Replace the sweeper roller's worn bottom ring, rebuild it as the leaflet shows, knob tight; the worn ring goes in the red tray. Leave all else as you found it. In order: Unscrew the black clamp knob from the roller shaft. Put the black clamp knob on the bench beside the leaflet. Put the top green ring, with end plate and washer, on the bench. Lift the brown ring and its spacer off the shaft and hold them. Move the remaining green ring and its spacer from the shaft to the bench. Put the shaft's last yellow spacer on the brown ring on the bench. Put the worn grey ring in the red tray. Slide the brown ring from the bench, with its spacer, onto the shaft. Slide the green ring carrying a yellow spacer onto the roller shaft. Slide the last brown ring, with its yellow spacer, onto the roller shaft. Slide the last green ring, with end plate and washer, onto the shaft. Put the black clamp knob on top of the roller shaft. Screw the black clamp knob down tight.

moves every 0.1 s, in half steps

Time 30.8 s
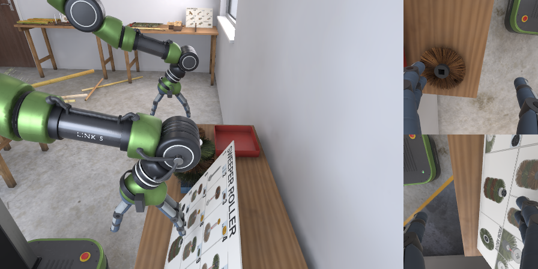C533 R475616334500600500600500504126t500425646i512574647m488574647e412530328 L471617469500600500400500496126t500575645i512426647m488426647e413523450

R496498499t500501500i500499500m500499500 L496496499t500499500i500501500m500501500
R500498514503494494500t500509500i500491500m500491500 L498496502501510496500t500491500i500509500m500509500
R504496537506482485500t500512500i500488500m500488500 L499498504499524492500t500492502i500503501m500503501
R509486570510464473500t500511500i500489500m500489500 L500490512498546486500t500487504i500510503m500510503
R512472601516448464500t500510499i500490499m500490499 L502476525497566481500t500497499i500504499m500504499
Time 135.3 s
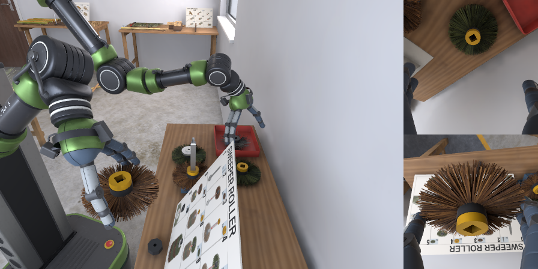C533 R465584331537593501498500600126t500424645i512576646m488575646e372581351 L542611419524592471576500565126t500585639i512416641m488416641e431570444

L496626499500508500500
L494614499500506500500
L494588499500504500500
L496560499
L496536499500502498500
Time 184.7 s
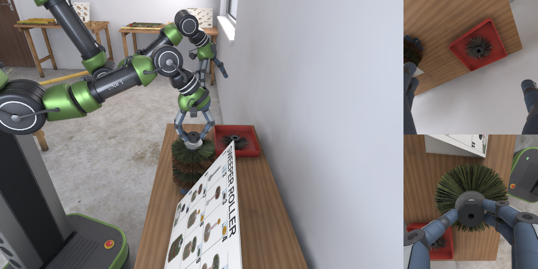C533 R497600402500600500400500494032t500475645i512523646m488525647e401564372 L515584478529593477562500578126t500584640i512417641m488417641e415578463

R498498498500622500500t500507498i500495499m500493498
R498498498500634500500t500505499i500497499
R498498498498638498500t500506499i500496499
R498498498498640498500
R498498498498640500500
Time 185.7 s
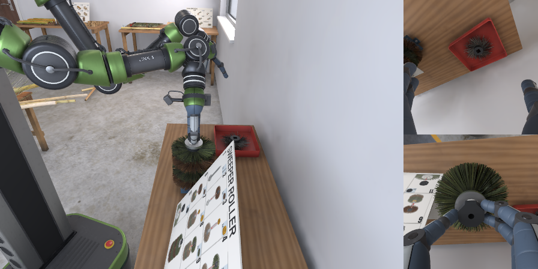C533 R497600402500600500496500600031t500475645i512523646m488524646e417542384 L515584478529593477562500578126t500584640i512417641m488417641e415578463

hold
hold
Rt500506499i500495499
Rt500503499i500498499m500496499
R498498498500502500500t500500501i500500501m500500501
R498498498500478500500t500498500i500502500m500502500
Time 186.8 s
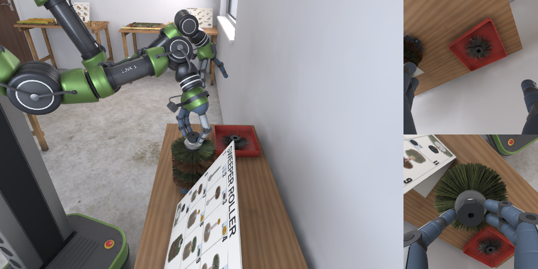C533 R497600402499600500423499564042t500470645i512528646m488529646e407556379 L515584478529593477562500578126t500584640i512417641m488417641e415578463

R497498497500362498500t500503501i500496501m500496501
R498498498502362498500
R500498498502388498500t500504500
R498498498502432498500i500498500m500498500
R498498498502496500500t500508498i500493498m500494498
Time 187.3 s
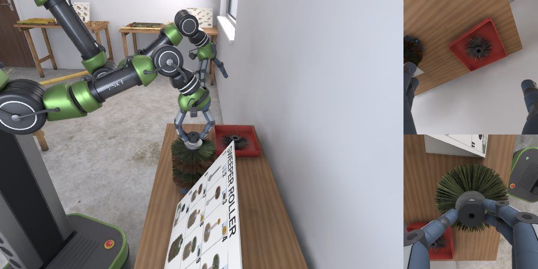C533 R497600402500600500401500489035t500474645i512525647m488526647e401564372 L515584478529593477562500578126t500584640i512417641m488417641e415578463

R496500499500560500500t500513496i500489497m500489497
R496500499500608500500t500510498i500492498m500491498
R498498498500630500500
R498498498500638500500t500508498i500495498m500493498
R498498498500638500500t500507499i500495499m500494499
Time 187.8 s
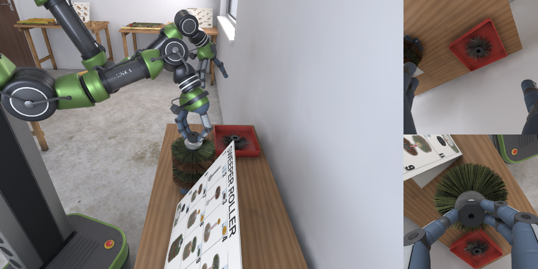C533 R497600402499600501424499565031t500476645i512522646m488524646e405559377 L515584478529593477562500578126t500584640i512417641m488417641e415578463

R498498498498640498500t500506499i500496499m500495499
R498498498498640500500t500505499
R498498498496616501500t500503499i500498499m500497499
R495498497498572500500t500500499i500499500m500499500
R495498497498506500500t500499500i500501500m500501500
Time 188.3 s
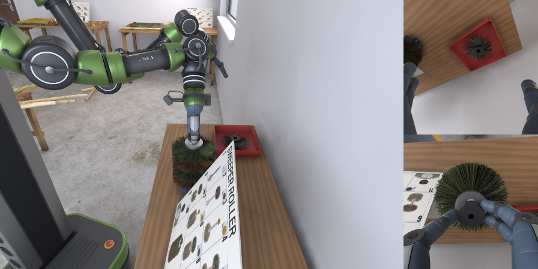C533 R497600402501600500495500600033t500474645i512523646m488525647e417542384 L515584478529593477562500578126t500584640i512417641m488417641e415578463

R495498497500440502500t500498500i500503500m500503500
R496498499500392502500t500497500i500504500m500504500
R496498499500370500500t500495500i500507500m500505500
R498498498500364498500t500494500
R497498497500364498500t500497501
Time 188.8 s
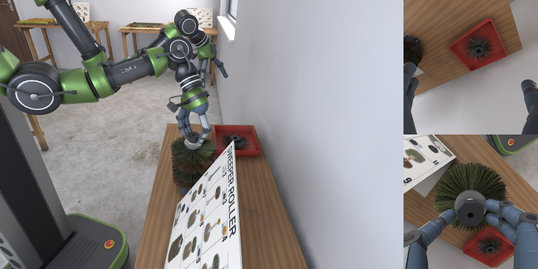C533 R497600402499600500423499564045t500468645i512530647m488530647e407556379 L515584478529593477562500578126t500584640i512417641m488417641e415578463

R497500497500364498500t500504501i500495500m500495500
R497498497500362498500t500504500i500495500
R497498497502386498500t500505500i500495500
R500498498502430498500t500503499
R498500498502496500500t500510497i500494498m500494498
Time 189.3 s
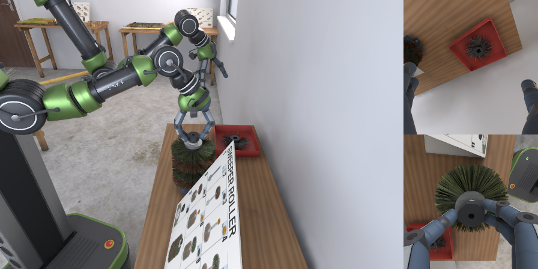C533 R498600402500600499401500488035t500473645i512525647m488525647e401564372 L515584478529593477562500578126t500584640i512417641m488417641e415578463

R498500498502562500500t500515495i500490497m500489497
R496498499500608500500t500512496m500490497
R496498499500630500500t500510498
R496498499500638500500i500493499
R498498498498640498500i500494499
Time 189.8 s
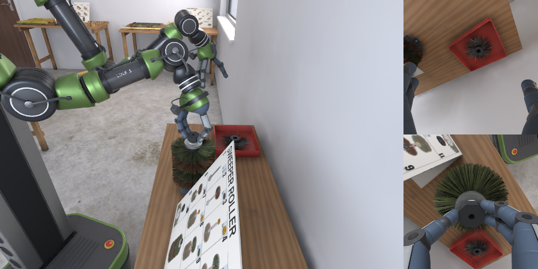C533 R497600402499600501424499565030t500476644i512522646m488524646e405559377 L515584478529593477562500578126t500584640i512417641m488417641e415578463

R498498498498640498500m500491498
R498498498498638500500t500508498i500495499m500492498
R498496498498614500500t500507498
R497496497498570500500t500506498i500496499m500493498
hold
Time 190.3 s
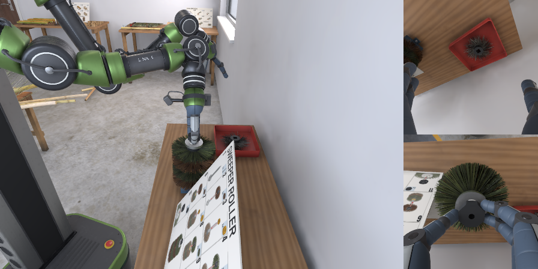C533 R498600402501600500495500600031t500476645i512523646m488524646e417543384 L515585478529593477562500578126t500584640i512417641m488417641e415578463

Rt500506499i500497499m500494499
hold
Rt500507498i500496499m500493498
hold
Rt500506498m500493498
Rt500503500i500498500m500497500
R496498499500502500500t500500501i500501500m500501500
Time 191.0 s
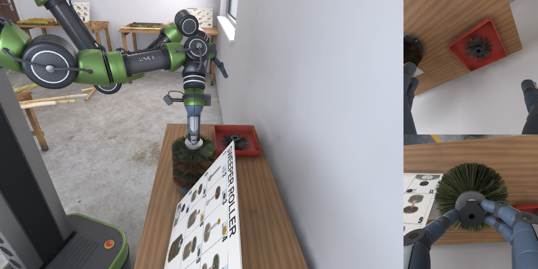C533 R497600402500600500496500600032t500475645i512523646m488525647e417542384 L515584478529593477562500578126t500584640i512417641m488417641e415578463

R496498499500474500500t500498500i500502500m500502500
R496500499500428500500t500497500i500503500m500503500
R496500499500388500500t500496500i500504500m500504500
R496498499500368500500t500495500i500505500m500504500
R497498497500364500500t500495500
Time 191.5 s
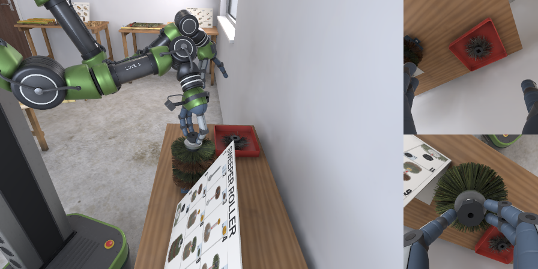C533 R497600402499600500436499577042t500470645i512528646m488530647e409553381 L515584478529593477562500578126t500584640i512417641m488417641e415578463

R497498497500364498500t500500501i500500501m500499500
R497498497500364498500t500505500i500496500m500495500
R498498498502364498500t500505500
R500498498502392498500t500505500i500495500m500495500
R500498498502436498500t500506498i500495499m500496499
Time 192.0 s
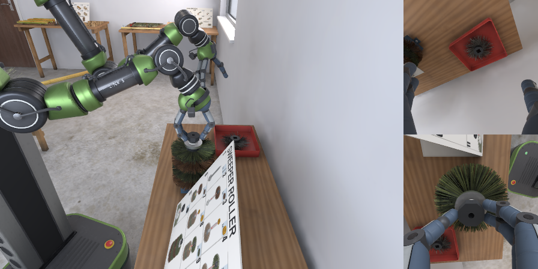C533 R497600402500600500400500493034t500474646i512525647m488525647e401564372 L515584478529593477562500578126t500584640i512417641m488417641e415578463

R498500498502502500500t500501500i500499500m500499500
R496500499500566500500t500504499i500497499m500496499
R496498499500612500500t500508498i500495499m500493498
R498498498500632498500t500510497i500494498m500492498
R498498498500638498500i500495499
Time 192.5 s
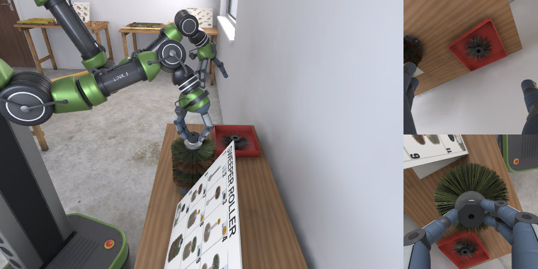C533 R497600402499600501413499549031t500476645i512523646m488524646e403561376 L515584478529593477562500578126t500584640i512417641m488417641e415578463

R498498498498638498500t500507498i500496499
R498496498498640500500
R498496498498640500500t500506499i500497500m500494499
R497496497498612500500t500503500i500498500m500497500
R497496497498566500500t500500499i500500499m500501500
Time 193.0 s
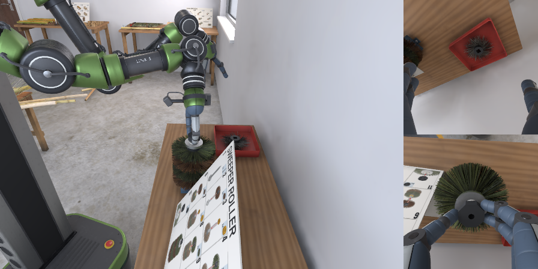C533 R497600402500600501491499600032t500475645i512523646m488525647e416544383 L515584478529593477562500578126t500584640i512417641m488417641e415578463

R495498497498498500500t500499500i500502500m500502500
R496498499500434500500t500497500i500503500m500503500
R496498499500390500500t500496500i500504500m500504500
R495498497500370500500t500495500i500506500m500504500
R497498497500364498500t500495500
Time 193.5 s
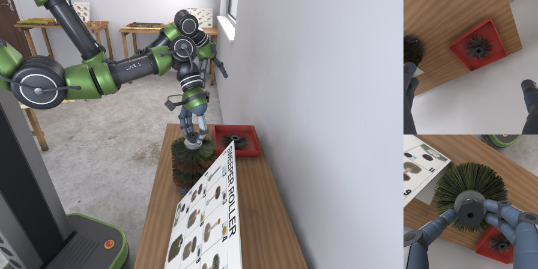C533 R497600402499600501437499577042t500470645i512528646m488529647e409553381 L515584478529593477562500578126t500584640i512417641m488417641e415578463

R497498497500362498500t500500501i500500501m500499500
R498498498500362498500t500504500i500496500m500495500
R498498498500364498500
R499498496502392498500t500505500i500496500m500495500
R500498498502436498500t500504499m500497499
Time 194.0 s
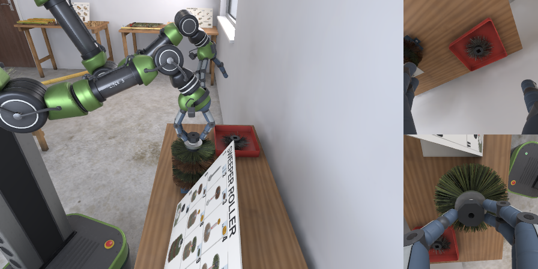C533 R497600402500600499400500493035t500474645i512525646m488525647e401564372 L515584478529593477562500578126t500584640i512417641m488417641e415578463

R497498497502502500500t500510497i500493498m500493498
R496498499500566500500t500508497
R496498499500612500500t500506498
R498498498500632500500t500507498i500495499m500493498
R498496498500638498500t500509498i500494499m500492498
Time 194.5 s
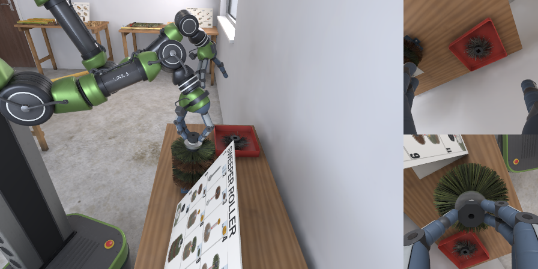C533 R497600402499600501413499549031t500475644i512523646m488524646e403561376 L515584478529593477562500578126t500584640i512417641m488417641e415578463

R498496498498640498500t500510498i500493499m500491498
R498496498498640498500
R498496498498638500500
R497496497498610500500t500508498i500494499m500492498
R495496497498564500500t500507498i500495499m500493498
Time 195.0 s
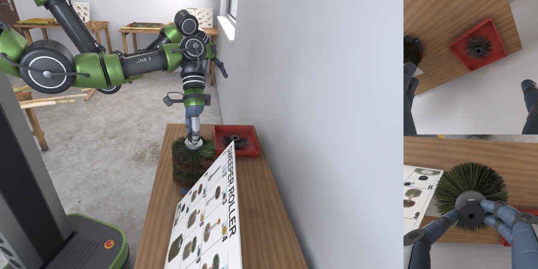C533 R498600402500600500490500600031t500476645i512523646m488524646e415544383 L515584478529593477562500578126t500584640i512417641m488417641e415578463

R495496497498526500500t500506499i500496499m500494499
Rt500505499i500497499
hold
Rt500504499i500498499m500495499
Rt500502500i500499500m500497500
R498498498500502500500t500499500i500499500m500500499
R498498498500474500500t500498500i500501500m500501500
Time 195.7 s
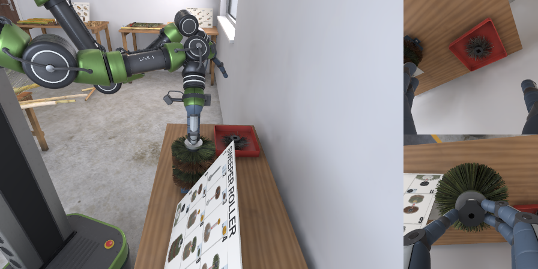C533 R497600402500600500496500600033t500475645i512524646m488525647e417542384 L515584478529593477562500578126t500584640i512417641m488417641e415578463

R498498498502430500500t500497500i500503500m500503500
R496500499502390500500t500496500i500504500m500504500
R495498497500370500500t500495500i500507500m500505500
R495498497500366498500t500496500i500505500
R497498497500364498500
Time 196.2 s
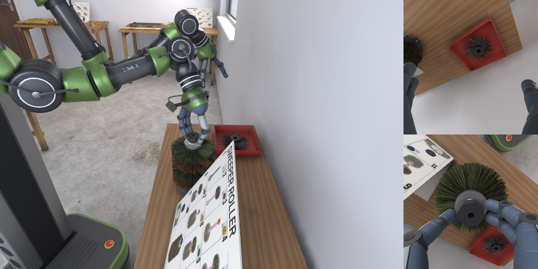C533 R497600402499600500429499571044t500469645i512530647m488530647e407556379 L515584478529593477562500578126t500584640i512417641m488417641e415578463

R498500498500364498500
R498498498500364498500t500501500i500499500m500499500
R500498498500394498500t500509500i500491500m500490500
R500498498502436498500t500503499i500497499m500497499
R498498498t500512497i500490498m500490498
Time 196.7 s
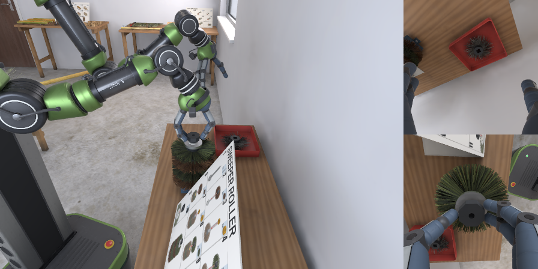C533 R498600402500600499400500491036t500473645i512526647m488526647e401564372 L515584478529593477562500578126t500584640i512417641m488417641e415578463

Rt500505500i500495500m500499500
Rt500500501i500497501m500501500
Rt500505499i500496499m500494499
Rt500516494i500488496m500485496
Rt500518493i500487495m500485496
R498500498500522500500
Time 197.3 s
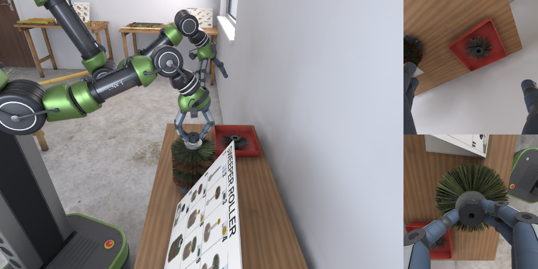C533 R498600402500600500401500489030t500477644i512522646m488524646e401564371 L515584478529593477562500578126t500584640i512417641m488417641e415578463

R496498499500556500500t500519494i500486496m500485496
R496498499500586500500t500520493i500485496m500483495
R496498499500602500500t500522491i500483495m500481494
R498498498500606500500t500525489i500481493m500479493
R498498498498606500500
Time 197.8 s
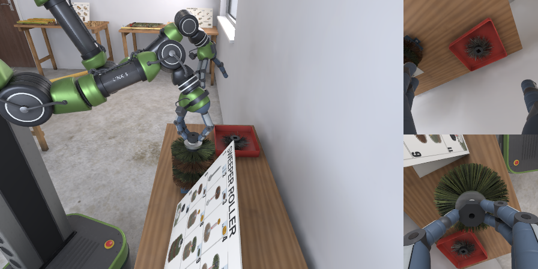C533 R497600402499600501411499545029t500477644i512522646m488524646e403561376 L515584478529593477562500578126t500584640i512417641m488417641e415578463

R498498498498606498500i500481493
R496498499498606498500m500478493
R496498499498606498500
R498498498498602500500
R498498498498584500500
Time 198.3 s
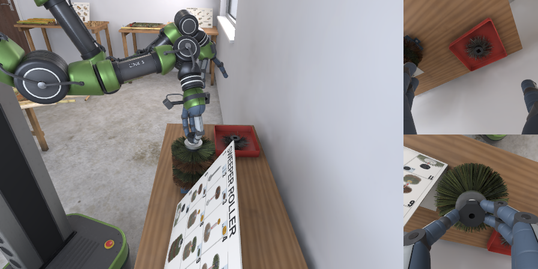C533 R497600402500600500468500595029t500477644i512522646m488524646e413548382 L515584478529593477562500578126t500584640i512417641m488417641e415578463

R498498498498560500500
R498498498500536500500
hold
hold
hold
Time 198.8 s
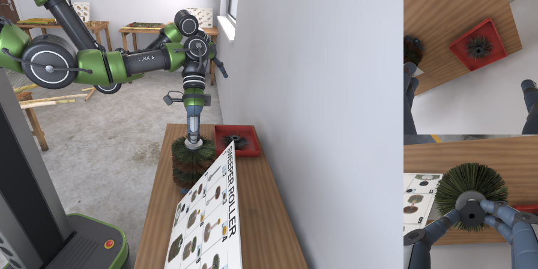C533 R497600402500600500495500600029t500477644i512522646m488524646e417542384 L515584478529593477562500578126t500584640i512417641m488417641e415578463

Rt500524490m500479493
Rt500512496i500491497m500490497
R496498499500500500500t500499500i500500501m500500501
R496498499500502500500t500498500i500502500m500502500
R496498499500496500500t500498500i500503500m500503500
R498498498500460500500t500497500i500504500m500504500
R498498498500416500500t500495500i500507500m500505500
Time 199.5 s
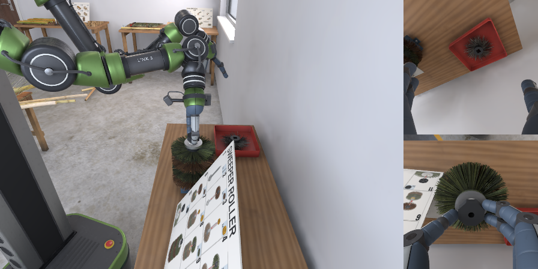C533 R498600402500600501483499599037t500473644i512526646m488528647e416543384 L515584478529593477562500578126t500584640i512417641m488417641e415578463

R498498498500382500500t500494501i500507500
R495498497500370498500i500504500m500502500
R495498497500368498500t500498501
R495500497500368498500
R498498498500368498500
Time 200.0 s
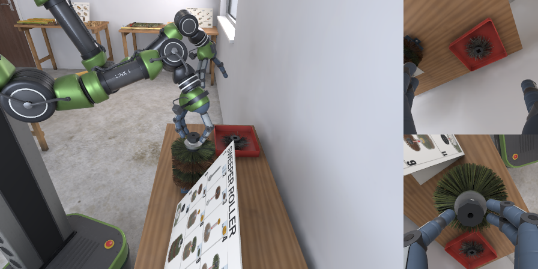C533 R497600402499600500409499541046t500468645i512531646m488531647e404560377 L515584478529593477562500578126t500584640i512417641m488417641e415578463

R500498498502374498500t500504500i500496500m500496500
R500498498502412498500t500512500i500489500m500489500
R500498498502454498500t500507499i500496500m500495499
Rt500502500m500498500
R496498499500496500500t500505499i500497500m500496499
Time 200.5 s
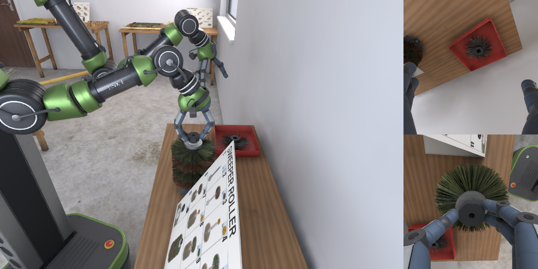C533 R498600402500600500400500492034t500474645i512526646m488526647e401564372 L515584478529593477562500578126t500584640i512417641m488417641e415578463

R496498499t500515495i500488497m500487497
Rt500525490i500481494m500479494
Rt500527488i500480493m500477492
R498498498502502500500t500524490i500482494m500479493
R498498498502512500500t500518493i500487496m500484495
R498498498500524500500t500518494
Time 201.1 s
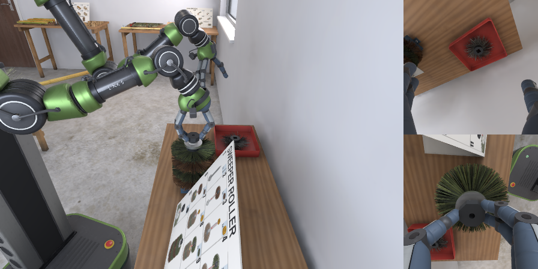C533 R498600402500600500400500494029t500477645i512522646m488524646e401564372 L515584478529593477562500578126t500584640i512417641m488417641e415578463

R496498499500532500500t500519493i500486496m500483495
R496498499500536498500t500522491i500484494m500480493
R496498499500538498500t500525490i500482494m500478493
R498498498500536500500t500526489i500481493m500477492
R498496498500530500500
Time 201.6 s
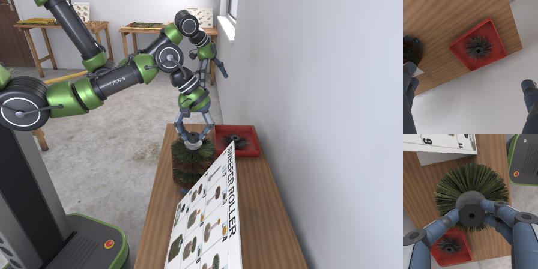C533 R497600402500600500402500519029t500477645i512522646m488524646e401563374 L515584478529593477562500578126t500584640i512417641m488417641e415578463

R498496498500522500500
R496496499500516498500
R496496499500514498500
R496496499500514500500
R498496498500514500500
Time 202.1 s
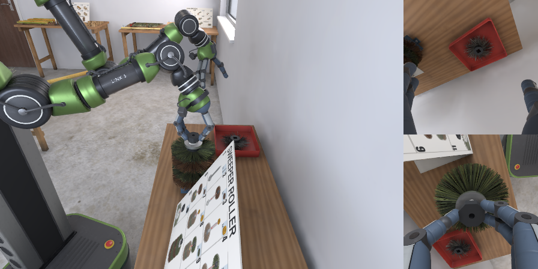C533 R497600402500600500405500531029t500477645i512522646m488524646e402562375 L515584478529593477562500578126t500584640i512417641m488417641e415578463

R498498498500514500500
R496496499500514498500
R496496499500514498500
R498496498500514500500
R498496498500514500500
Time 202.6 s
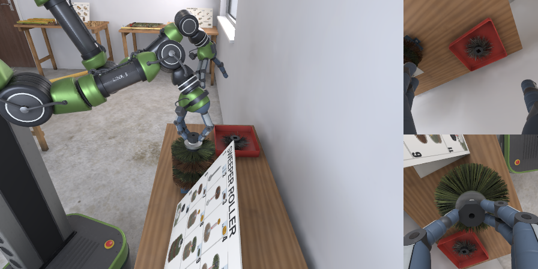C533 R497600402500600500408500539029t500477645i512522646m488524646e403561376 L515584478529593477562500578126t500584640i512417641m488417641e415578463

R498496498500516500500
R496496499500516500500
R496496499500514500500
R498496498500514498500
R498496498500514498500
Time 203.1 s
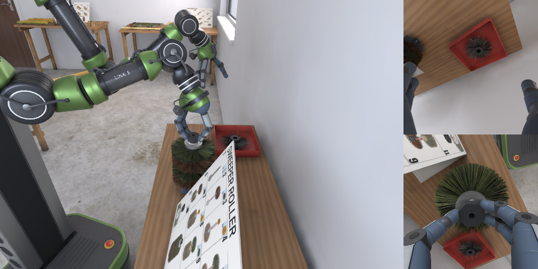C533 R497600402500600500412500548029t500477645i512522646m488524646e404560377 L515584478529593477562500578126t500584640i512417641m488417641e415578463

R498496498500514500500
R498496498500514500500
R498498498500514500500
R496496499500514498500
R496496499500514500500
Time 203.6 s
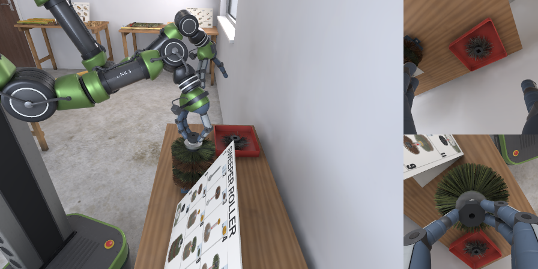C533 R497600402500600500417500555029t500477645i512522646m488524646e404559377 L515584478529593477562500578126t500584640i512417641m488417641e415578463

R496496499500516500500
R498496498500516500500
R498496498500516498500
R498496498500522498500
R496496499500530500500
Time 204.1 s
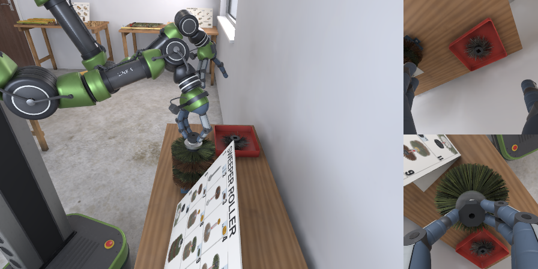C533 R497600402500600500423500564029t500477645i512522646m488524646e405558378 L515584478529593477562500578126t500584640i512417641m488417641e415578463

R498496498500536500500
R498498498500538500500
R498496498500538500500
R496496499500538500500
R498496498498538500500
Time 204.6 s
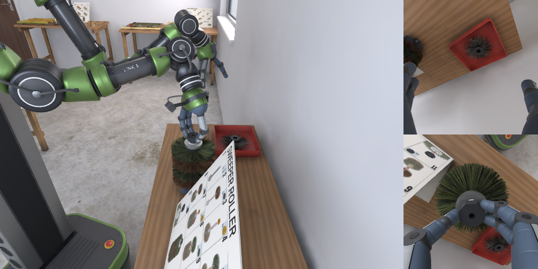C533 R497600402500600501442499582029t500477645i512522646m488524646e409554380 L515584478529593477562500578126t500584640i512417641m488417641e415578463

R498496498498540500500
R498496498500540500500
R498496498500540498500
R498498498500500500500
hold
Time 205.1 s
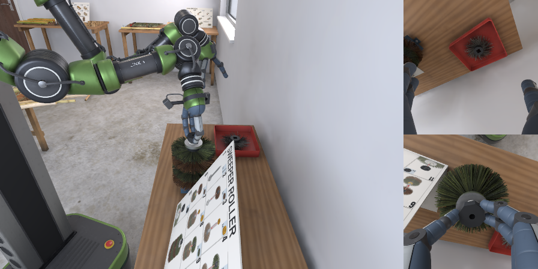C533 R497600402500600500462500592029t500477645i512522646m488524646e412550382 L515584478529593477562500578126t500584640i512417641m488417641e415578463

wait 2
Rt500525490
Rt500524490i500483494m500478492
Rt500512496i500492497m500489497
R496496499t500499500i500500501m500500501
Rt500498500i500502500m500501500
Rt500497500i500503500m500502500
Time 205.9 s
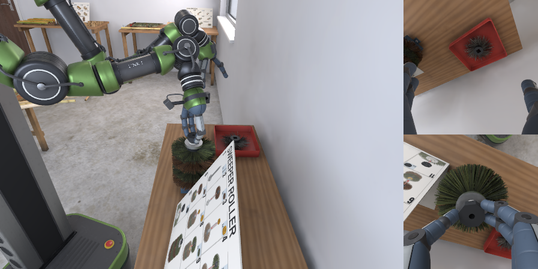C533 R497600402499600500456500590032t500475645i512523646m488526647e411551382 L515584478529593477562500578126t500584640i512417641m488417641e415578463

R498488498t500497500i500504500m500503500
R498472498t500492500i500510500m500509499
R496450491500498500500t500490501i500513500m500509500
R493430477500494500500i500509500
R490418451500488500500
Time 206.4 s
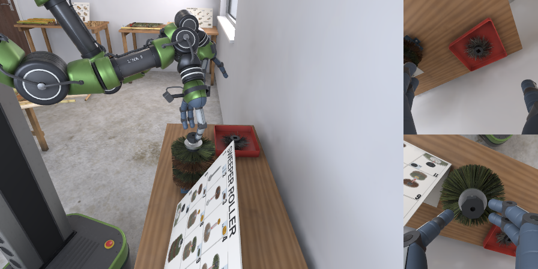C533 R497593401499600500455500589053t500465646i512535646m488535647e411551381 L515584478529593477562500578126t500584640i512417641m488417641e415578463

R486418423500484500500t500498500m500501500
R482426408500484500500
R482438408500484500500
R486452425500488500500
R489466447498492500500
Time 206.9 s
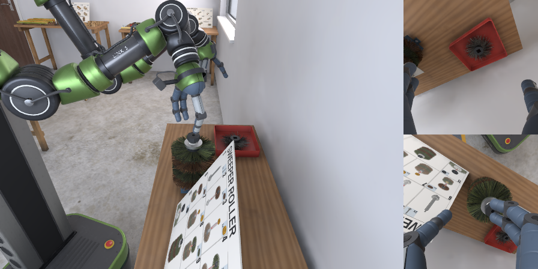C533 R494578383500600500445500584056t500463646i512536646m488536647e409556373 L515584478529593477562500578126t500584640i512417641m488417641e415578463

R491478469
R495488485500498500500
hold
hold
hold
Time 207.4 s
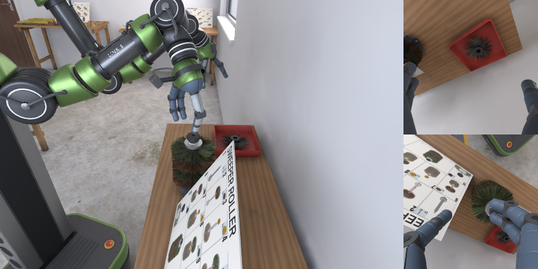C533 R494575380500600500444500583056t500463646i512536646m488536647e409557371 L515584478529593477562500578126t500584640i512417641m488417641e415578463

hold
hold
hold
hold
hold
